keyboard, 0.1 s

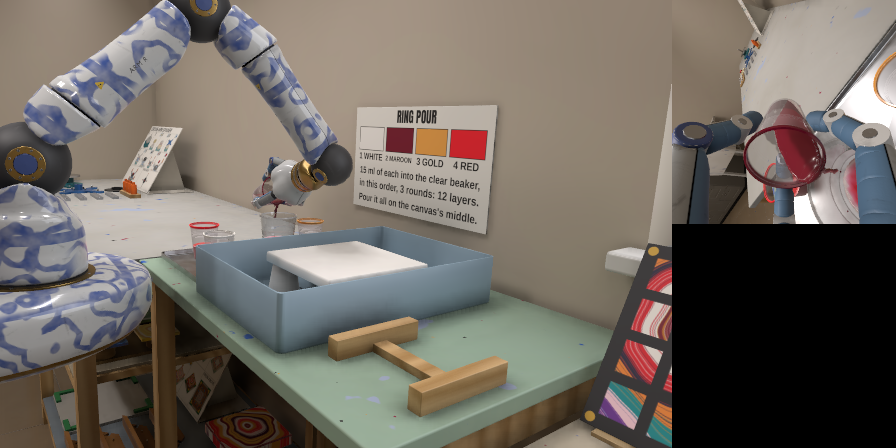R -139 144 1119, -53 31 79, 18 95 -25, 45, tips 0 -30 146, 27 16 146, -26 16 146. Base. Camera 290, 1 18 98, 100 -4 0

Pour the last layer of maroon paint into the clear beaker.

> i1 j1 x15
